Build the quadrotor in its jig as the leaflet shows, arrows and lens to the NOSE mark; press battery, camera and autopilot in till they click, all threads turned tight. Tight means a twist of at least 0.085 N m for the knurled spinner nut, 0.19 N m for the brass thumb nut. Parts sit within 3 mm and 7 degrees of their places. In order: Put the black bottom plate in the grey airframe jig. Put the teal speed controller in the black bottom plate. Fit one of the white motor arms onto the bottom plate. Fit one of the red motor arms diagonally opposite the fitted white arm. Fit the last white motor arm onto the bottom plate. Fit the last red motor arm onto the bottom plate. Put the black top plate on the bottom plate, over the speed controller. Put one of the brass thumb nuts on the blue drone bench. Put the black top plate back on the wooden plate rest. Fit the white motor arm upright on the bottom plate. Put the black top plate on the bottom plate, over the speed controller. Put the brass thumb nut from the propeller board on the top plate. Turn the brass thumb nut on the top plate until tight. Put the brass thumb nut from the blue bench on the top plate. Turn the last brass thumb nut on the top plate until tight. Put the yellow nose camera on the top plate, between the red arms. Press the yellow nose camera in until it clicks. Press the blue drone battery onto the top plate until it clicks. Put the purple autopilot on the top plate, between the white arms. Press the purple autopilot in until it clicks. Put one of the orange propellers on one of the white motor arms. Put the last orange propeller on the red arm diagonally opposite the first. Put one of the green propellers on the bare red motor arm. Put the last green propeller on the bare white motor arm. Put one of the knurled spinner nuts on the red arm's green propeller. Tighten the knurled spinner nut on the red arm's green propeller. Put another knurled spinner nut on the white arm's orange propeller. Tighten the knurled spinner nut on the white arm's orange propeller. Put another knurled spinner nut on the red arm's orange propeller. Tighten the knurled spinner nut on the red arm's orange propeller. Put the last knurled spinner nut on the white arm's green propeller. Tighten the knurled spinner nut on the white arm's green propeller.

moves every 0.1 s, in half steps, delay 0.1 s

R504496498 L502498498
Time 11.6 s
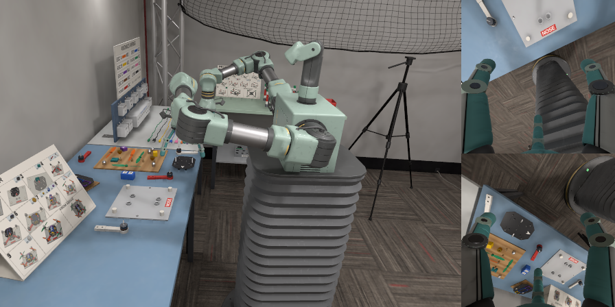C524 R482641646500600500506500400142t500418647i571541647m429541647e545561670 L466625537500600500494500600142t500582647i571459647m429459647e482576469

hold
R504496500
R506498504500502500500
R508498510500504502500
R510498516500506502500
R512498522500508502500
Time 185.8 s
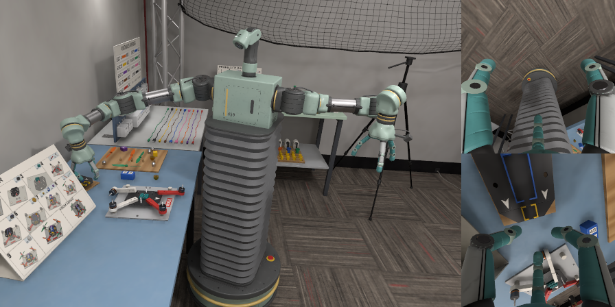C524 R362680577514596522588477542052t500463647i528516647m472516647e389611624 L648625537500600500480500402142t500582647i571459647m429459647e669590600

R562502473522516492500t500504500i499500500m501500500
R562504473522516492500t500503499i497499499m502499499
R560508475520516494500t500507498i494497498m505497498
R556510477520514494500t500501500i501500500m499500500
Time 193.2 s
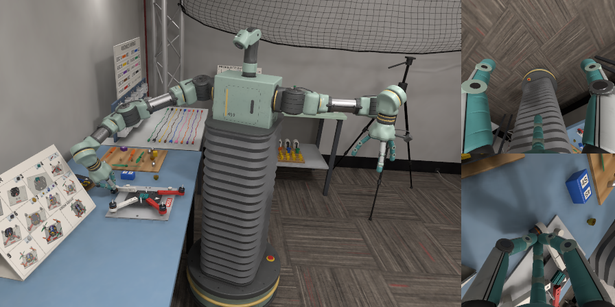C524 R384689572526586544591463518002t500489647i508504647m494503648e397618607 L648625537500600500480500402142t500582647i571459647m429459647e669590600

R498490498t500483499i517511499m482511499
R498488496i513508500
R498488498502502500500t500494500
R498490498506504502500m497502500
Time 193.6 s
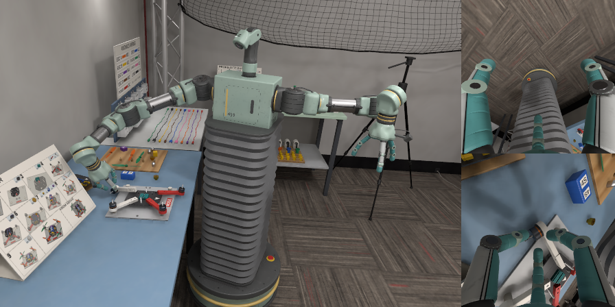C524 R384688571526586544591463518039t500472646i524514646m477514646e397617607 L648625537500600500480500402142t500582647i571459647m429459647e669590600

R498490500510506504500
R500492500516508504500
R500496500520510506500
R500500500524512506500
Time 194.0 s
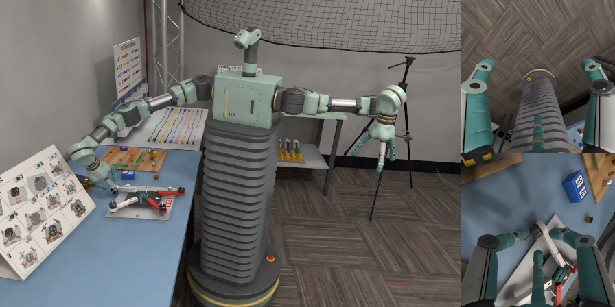C524 R384687571526584547592464514043t500471646i526515647m475515647e398616604 L648625537500600500480500402142t500582647i571459647m429459647e669590600

R498504500524514508500
R498506500524512508500
R500502500518510506500e587522407
hold
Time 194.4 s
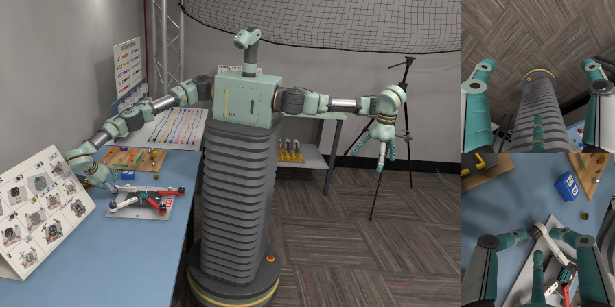C524 R383688571527578557594466502043t500470646i526515647m475515647e410619588 L648625537500600500480500402142t500582647i571459647m429459647e669590600

R502494502
hold
hold
hold
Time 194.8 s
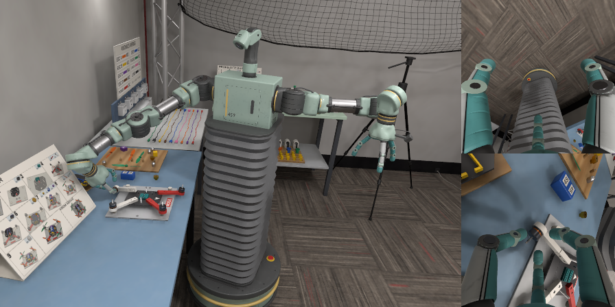C524 R383688570527576559595468499043t500470646i526515647m475515647e413620584 L648625537500600500480500402142t500582647i571459647m429459647e669590600

hold
hold
hold
R504502510498498496500i499500500m501499500
R506506516498496490500t500504499i495497498m505497498e502504504
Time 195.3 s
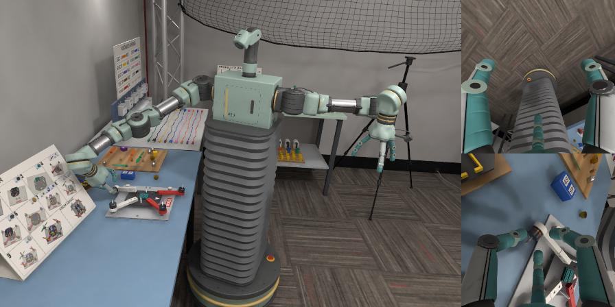C524 R383688570526576559595468500043t500470646i526515647m475515647e413620584 L648625537500600500480500402142t500582647i571459647m429459647e669590600

R508512522496494486500t500500501i499500500m500499500e490506514
R510514524496494486500t500500501e484506518
R508518522t500499500i502501501m498501501e484506522
R508520524500498494500e490510518
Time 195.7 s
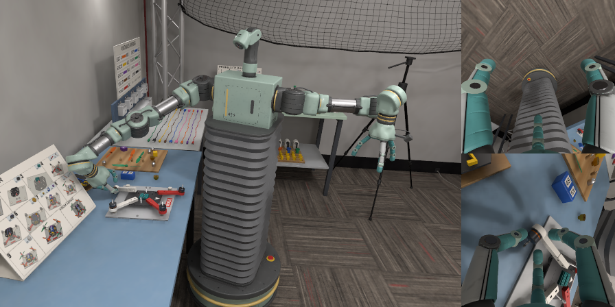C524 R384690573530575559592461503041t500471647i524514646m476514646e411621587 L648625537500600500480500402142t500582647i571459647m429459647e669590600

R508520520e490510518
R508516518t500501500i499499500m501500500e488506520
R506510514i500499500
R504504510
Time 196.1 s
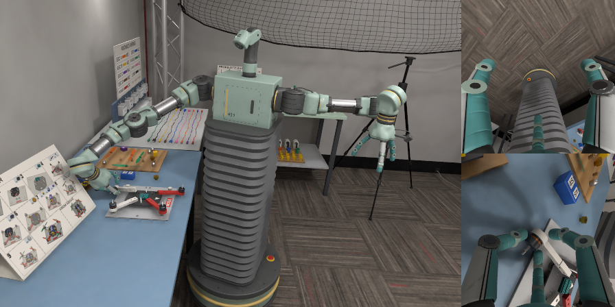C524 R385694575531575559592460503040t500472646i524514647m476514646e409622590 L648625537500600500480500402142t500582647i571459647m429459647e669590600

R504502508m499500500
hold
Ri500501500
Rt500504500i496498500m501499501
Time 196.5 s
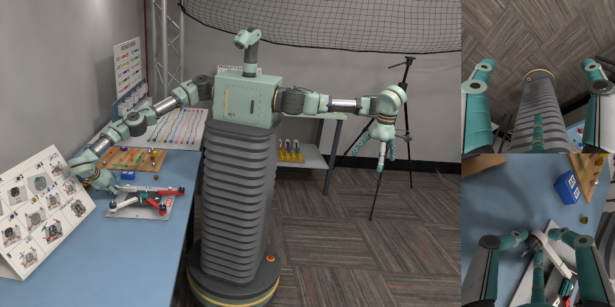C524 R386694576531575559591460503038t500472646i524514647m478513646e408621591 L648625537500600500480500402142t500582647i571459647m429459647e669590600

Rt500505500m502498501
Ri496498500m502498501
Ri496498500m503498501
Rt500499500i498499500m499500500
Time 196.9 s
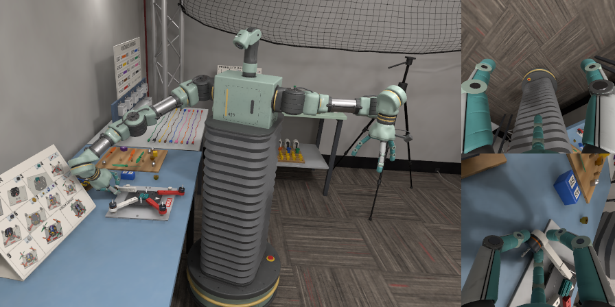C524 R386694576531575559591460503032t500476647i521512647m480512646e408621591 L648625537500600500480500402142t500582647i571459647m429459647e669590600

Rt500504498i496498498m503497498
Rt500508497i492495496m507495496
Rt500510496i489494494m511493495
Rt500509497i490494496
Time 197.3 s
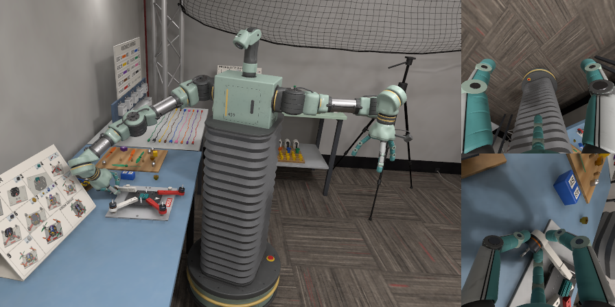C524 R386694576531575559592460503029t500477646i519511646m480511646e408622591 L648625537500600500480500402142t500582647i571459647m429459647e669590600

hold
hold
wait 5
R502498506
hold
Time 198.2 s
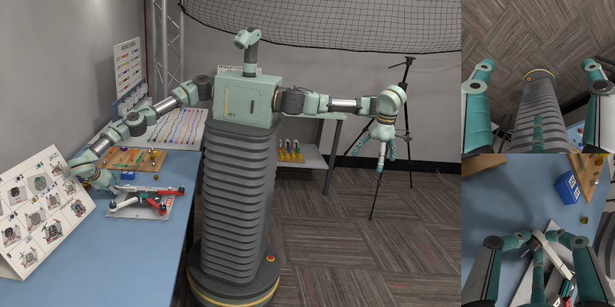C524 R386694576531575559592460503029t500478646i519511646m481511646e408621591 L648625537500600500480500402142t500582647i571459647m429459647e669590600

hold
hold
hold
R502494504t500507498i493496497m509496497
R502492504
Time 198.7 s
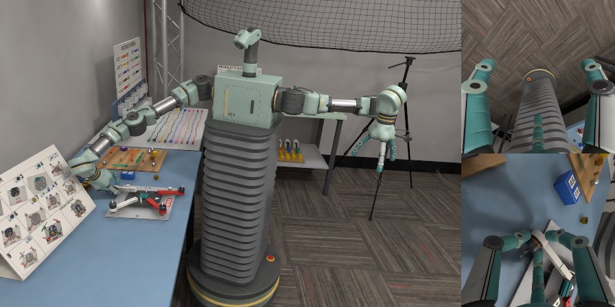C524 R386694576531575559592460503029t500477646i519511646m480511646e407621592 L648625537500600500480500402142t500582647i571459647m429459647e669590600

R502486504t500505498i494497498m508497497
R502482504
R500480504i495496498
R502480504t500506497i494496497
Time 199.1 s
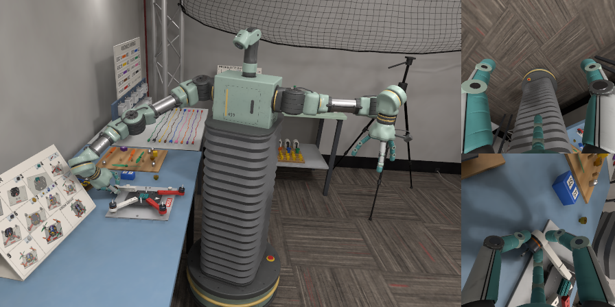C524 R386693576531575559592460503029t500477646i519511646m481512646e405619594 L648625537500600500480500402142t500582647i571459647m429459647e669590600

R502484504
R502486504
Rt500506498i492496497m509494496
Rt500507498i491495496m510493495
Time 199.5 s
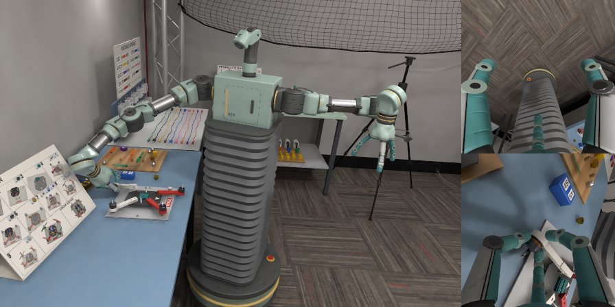C524 R386690576531575559592460503029t500478646i519511646m481512646e404618595 L648625537500600500480500402142t500582647i571459647m429459647e669590600

hold
Ri491495496
Rt500508497m511494495
hold
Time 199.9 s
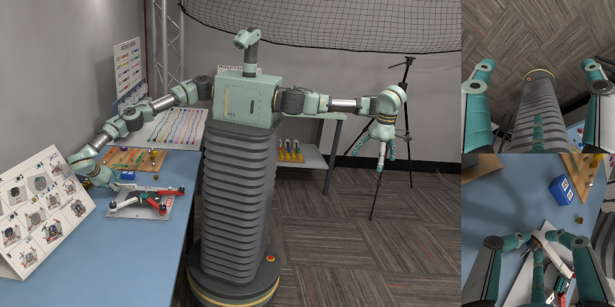C524 R386690576531575559592460503029t500478646i519511646m481512646e404618595 L648625537500600500480500402142t500582647i571459647m429459647e669590600

R500490504
R500476504
R496466510494500504500
R490460522486502510500
R482462536476504518500
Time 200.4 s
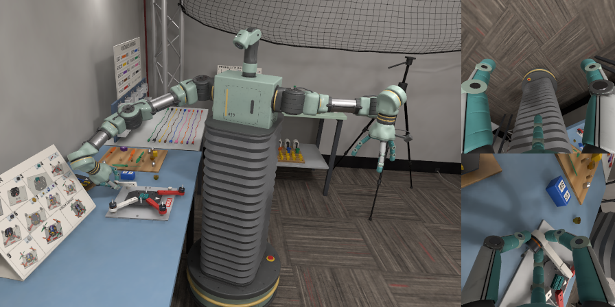C524 R385687576530576558592461504028t500478646i519511646m481512646e402616597 L648625537500600500480500402142t500582647i571459647m429459647e669590600

R473466548466508528500
R467474558456510533500
R461480568448512539500
R457486574441514543500
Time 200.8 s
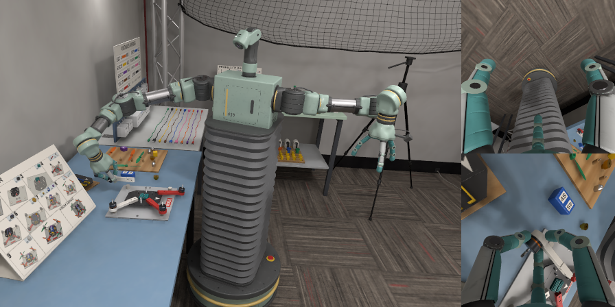C524 R381683583520588543597475506028t500478646i519511646m481512646e390609618 L648625537500600500480500402142t500582647i571459647m429459647e669590600

R455492577437516545500
R455498577433516543500
R455502577431516543500
R453508577432516541500
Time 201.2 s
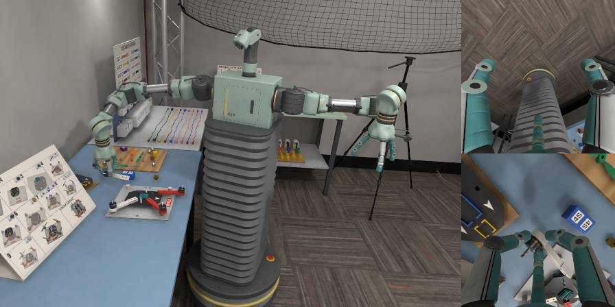C524 R372684595496600506600504501028t500478646i519511646m481512646e386602657 L648625537500600500480500402142t500582647i571459647m429459647e669590600

R455516577432516539500
R457524576434514537500i491496496m510492495
R467534564442510529500
R479542548456506519500
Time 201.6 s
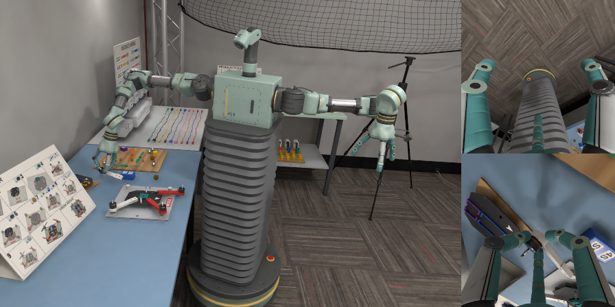C524 R364686604476594477597522490028t500478646i519511646m481512646e389593674 L648625537500600500480500402142t500582647i571459647m429459647e669590599

R492540530472502510500
R496528516
R498514508
hold
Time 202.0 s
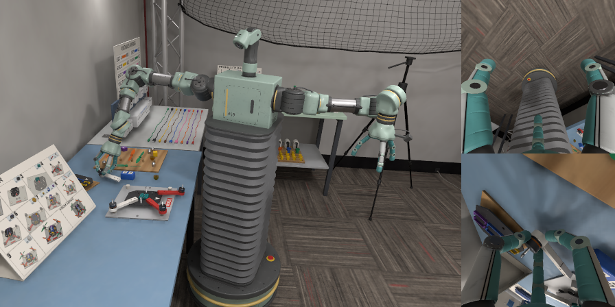C524 R362692609470588463595526484028t500478646i519511646m481512646e391590679 L647625537500600500480500402142t500582647i571459647m429459647e669590599

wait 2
R502498502
hold
R502500502
R500504502
R500508502i491497497m511493494
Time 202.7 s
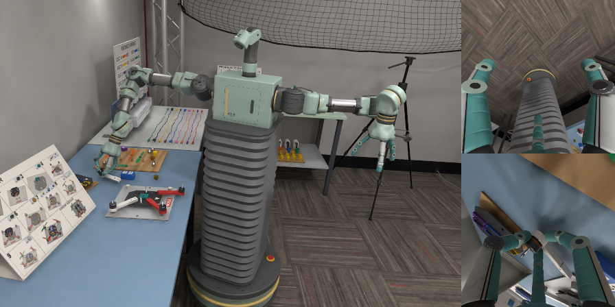C524 R362692609470588463595526484028t500478646i519511646m481512646e391590679 L648625537500600500480500402142t500582647i571459647m429459647e669590599

R500510502
R502510502
R502508502
Rt499505498i494498498m508494496
